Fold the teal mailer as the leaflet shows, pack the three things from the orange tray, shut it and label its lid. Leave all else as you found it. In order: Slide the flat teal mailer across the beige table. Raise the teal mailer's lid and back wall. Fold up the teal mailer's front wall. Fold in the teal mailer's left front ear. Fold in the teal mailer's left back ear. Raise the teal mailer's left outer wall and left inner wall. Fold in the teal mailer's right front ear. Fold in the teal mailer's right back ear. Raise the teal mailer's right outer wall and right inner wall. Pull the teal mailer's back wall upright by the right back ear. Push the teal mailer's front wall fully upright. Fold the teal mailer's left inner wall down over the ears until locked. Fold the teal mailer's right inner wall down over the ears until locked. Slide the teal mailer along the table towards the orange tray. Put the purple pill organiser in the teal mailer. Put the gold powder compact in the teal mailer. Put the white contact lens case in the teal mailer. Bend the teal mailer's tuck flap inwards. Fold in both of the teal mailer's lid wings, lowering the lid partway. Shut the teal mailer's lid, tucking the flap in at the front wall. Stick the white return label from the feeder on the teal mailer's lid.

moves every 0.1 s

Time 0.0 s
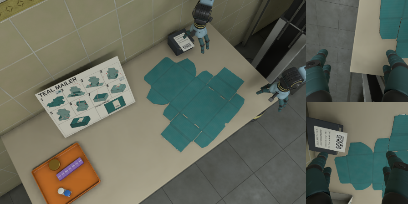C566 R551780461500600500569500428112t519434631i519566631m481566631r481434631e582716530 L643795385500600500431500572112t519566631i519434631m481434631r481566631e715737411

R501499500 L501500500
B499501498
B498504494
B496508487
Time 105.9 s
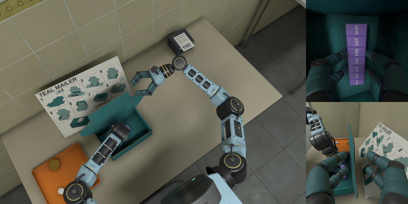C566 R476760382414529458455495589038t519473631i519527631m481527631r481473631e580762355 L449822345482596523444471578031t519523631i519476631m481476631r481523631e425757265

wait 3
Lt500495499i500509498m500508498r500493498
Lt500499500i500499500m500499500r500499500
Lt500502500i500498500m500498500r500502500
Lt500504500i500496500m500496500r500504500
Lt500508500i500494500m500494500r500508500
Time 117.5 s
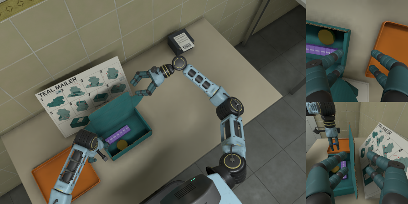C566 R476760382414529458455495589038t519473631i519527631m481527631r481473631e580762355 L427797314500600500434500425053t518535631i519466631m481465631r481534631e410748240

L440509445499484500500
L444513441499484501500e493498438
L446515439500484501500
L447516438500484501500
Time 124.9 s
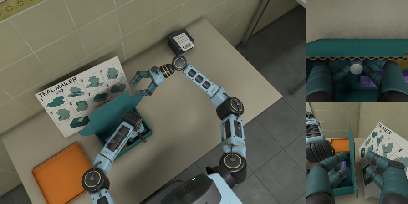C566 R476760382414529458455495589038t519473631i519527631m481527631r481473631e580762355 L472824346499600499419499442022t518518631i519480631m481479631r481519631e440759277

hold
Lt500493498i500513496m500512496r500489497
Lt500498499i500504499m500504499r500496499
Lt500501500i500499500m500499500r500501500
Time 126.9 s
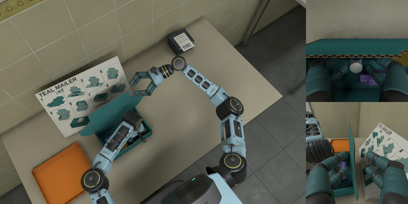C566 R474760380414529458455495589033t519476631i519525631m481525631r481475631e579762356 L472820345500600500419499442038t518527631i519473631m481473631r481527631e439759277

R468499475t500506500i500495500m500495500r500505500 L500443499
R469499476t500506500i500495500m500495500r500505500 L499436498e496470501
R480499485t500506500i500495500m500495500r500505500 L490441493501501498500e487472494
R493499494500500500500t500506500i500495500m500495500r500505500 L478451485502502497500
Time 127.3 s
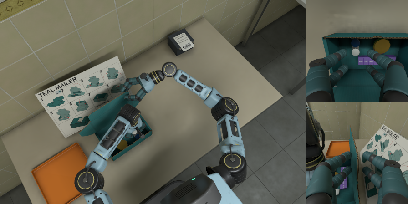C566 R465760374414529458455495589019t519483631i519519631m481519631r481481631e574763356 L470799344501600501418501442038t518527631i519473631m481473631r481527631e436749276

Rt500506500i500495500m500495500r500505500 L460464475504504495500
R501499499t500506500i500495500m500495500r500505500 L446473467506506493500
Rt500506500i500495500m500495500r500505500 L438477463506507492500
Rt500506500i500495500m500495500r500505500 L435478461506508491500
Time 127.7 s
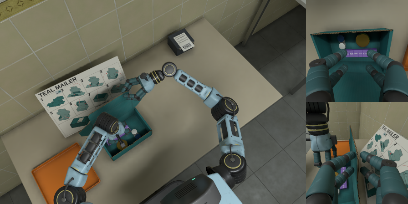C566 R465760374414529458455495589007t519491631i519513631m481513631r481487631e574763356 L452789333509599508415512449038t518527631i519473631m481473631r481527631e421747261

Rt500506500i500495500m500495500r500505500 L436477461506508491500
Ri500495500m500495500r500505500 L440478463506507492500e473498444
Rt500501500i500495500m500495500r500505500 L452482470505505494500
Rt500501499i500500499m500500499r500505500 L467488479503504496500
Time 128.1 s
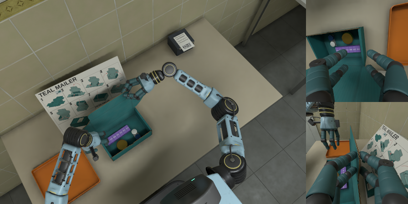C566 R465760374414529458455495589001t519493632i519510632m481510632r481492631e574763356 L433782321519597515413524457038t518527631i519473631m481473631r481527631e410747241

R501500499t500508496i500490496m500491496r500508496 L483494489
Rt500515493i500481491m500482491r500516491
Rt500519490i500474485m500474486r500522486 L499500499500500500500
hold
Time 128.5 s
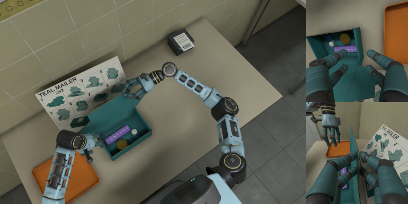C566 R465760374414529458455495589000t519496631i519509631m481508631r481495630e574763356 L430781320521597515413525458038t518527631i519473631m481473631r481527631e409747238

Rt500517491m500476486
hold
L501499499
hold
L502499499
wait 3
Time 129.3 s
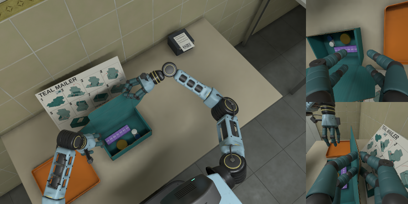C566 R465760374414529458455495589000t519496631i519509631m481508631r481495630e574763356 L430781320521597515413525458038t518527631i519473631m481473631r481527631e409747238

R503501495508499506500 L491488495507513499500
R506503492518497512500e515509495 L480475490515528498500
R509504488527496518500e519514493 L468461485523542497500
R509506487532496521500e520517491 L463456483527548497500
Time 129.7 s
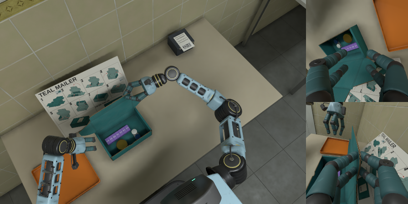C566 R467761371411524461455468584000t519497631i519510631m481507630r481494630e579766355 L422771316530592524405532497038t518527631i519473631m481473631r481527631e408746232

R509509487534495522500e518521489 L466466493527546498500
R508511489535495522500e515522488 L472482508527542500500
R508513490536496522500e512524487 L475502531532542502500
R507515492536496521500t499514492i500473484m500478487e509524486 L477516546536543503500
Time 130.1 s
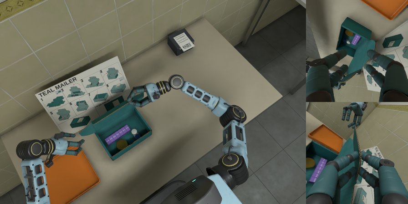C566 R470763367407514465466426559000t519498630i519511631m481507630r481493630e585773351 L412765321547581535421521557038t518527631i519473631m481473631r481527631e408747232

R506517493537497521500e506524486 L481520546533537504500
R505518495537497520500 L487516535525527503500
R504519495536498520500
R503519496536498520500 L500502505504504502500
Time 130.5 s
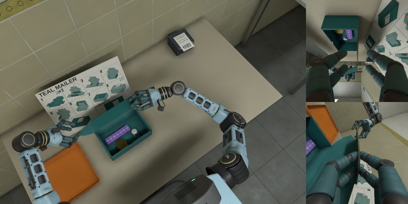C566 R471769365406505467488403519000t519497631i519510631m481508630r481494630e587782345 L407770332557572540442500582038t518527631i519473631m481473631r481527631e412750245

R502519498537499520500
R500519500538500520500
R498520503539501521500e486524483
R498518504535501519500e485519486
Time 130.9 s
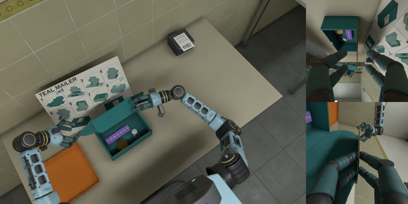C566 R471774365406497467511403478000t518497631i519510631m481508630r481494630e584791339 L408770332556573540442500581038t518527631i519473631m481473631r481527631e412750245

R500505501508501504500e497503498
R502490497476500486500e510485511
R502479497452499473500e516469523
R501475499445500469500e512463526
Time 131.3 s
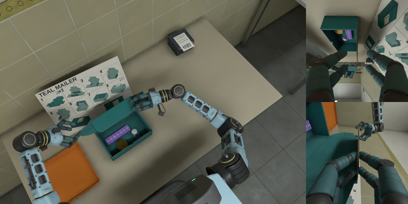C566 R471772365406500467503400491000t518496631i519509631m481507630r481494630e585788341 L408770332556573540442500581038t518527631i519473631m481473631r481527631e412750245

R499479502452501474500e506467522
R499485503465502481500 L500500499
R499492502480501489500
hold
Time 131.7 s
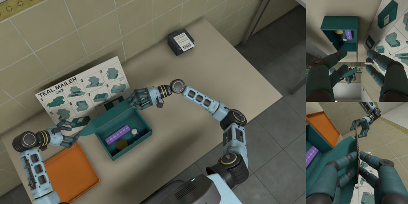C566 R470766366406510466477411538000t518496631i519509630m481508630r481495630e587779347 L407770332556573540442500581038t518527631i519473631m481473631r481527631e412750245

R501499500
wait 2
Rt500508496i500486494m500488494r500511495
Rt500499500i500499500m500501500r500501500
Rt500498500i500502500m500502500r500498500
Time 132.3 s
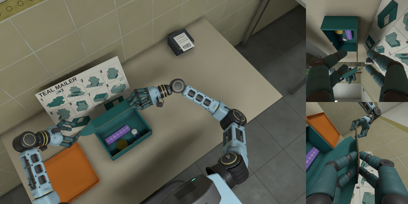C566 R471766366407510466476411539000t518495631i519510631m481509631r481494630e587778347 L408770332556573540442500581038t518527631i519473631m481473631r481527631e412750245

Rt500496500i500504500m500504500r500496500
Rt500488500i500510500m500510500r500489500
Rt500479500i500520500m500520500r500480501
Rt500483500i500516500m500514500r500484501
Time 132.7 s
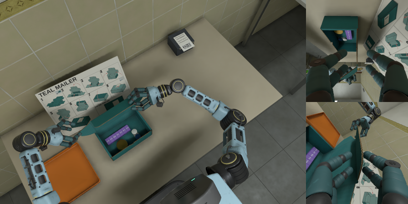C566 R471767366407510466476411539029t518479631i519524632m481523631r481480631e587778347 L408770332556573540442500581038t518527631i519473631m481473631r481527631e412750245

Ri500508500m500508500r500490500
Ri500500499
Ri500498500
Rr500499500
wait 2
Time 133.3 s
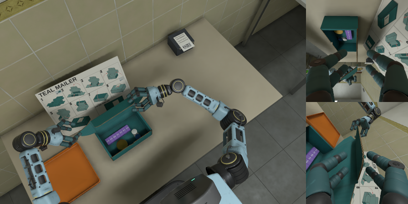C566 R471767366407510466476411539038t518473631i519527631m481527631r481474631e587778347 L408770332556573540442500581038t518527631i519473631m481473631r481527631e412750245

R523498515494502498500
R542497529493502497500
R542495531512494500500
R528494522537485504500
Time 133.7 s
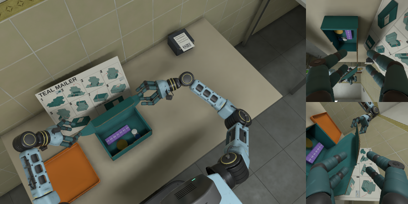C566 R482766375408513464474410534038t518473631i519527631m481527631r481474631e592776347 L408770332556573540442500581038t518527631i519473631m481473631r481527631e412750245

R517492516553479506500e478484515
R515492515557478506500e479479516
R518491515556478505500
R520491515555479505500
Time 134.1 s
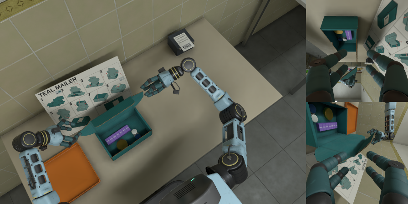C566 R488764381417534456483409462038t518473631i519527631m481527631r481473631e585770352 L407770332556573540442500581038t518527631i519473631m481473631r481527631e412750245

R517493514554478505500
R510498513552474506500
R498506511549468507500
R488514510545462507500
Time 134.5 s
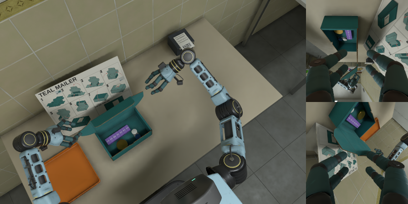C566 R491764386428555458512450414038t518473631i519527631m481527631r481473631e579764355 L408770332556573540442500581038t518527631i519473631m481473631r481527631e412750245

R482516508543459506500
R482516506541461506500
R486512504533469505500
R492508502523479503500
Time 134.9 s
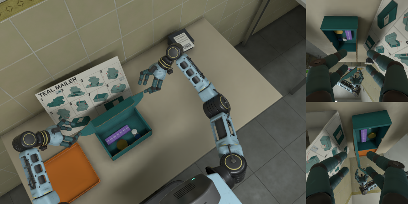C566 R485770388443570457554493416038t518473631i519527631m481527631r481473631e565758357 L407770332556573540442500581038t518527631i519473631m481473631r481527631e412750245

R497504500513489501500
R499502500
hold
hold
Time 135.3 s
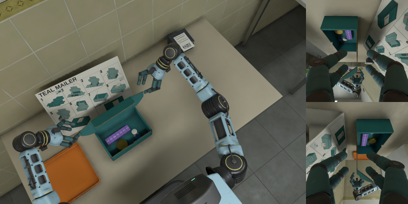C566 R485771389445573459560500420038t518473631i519527631m481527631r481473631e563757357 L408770332556573540442500581038t518527631i519473631m481473631r481527631e412750245

hold
R493510492500500501500t500505500i500494500m500495500r500505500e501505499 L507506502t500495500i500506500m500505500r500494500
R485521486 L512514506
R479528482500500501500t500505500i500494500m500495500r500505500 L517521510501499500500t500495500i500506500m500505500r500494500
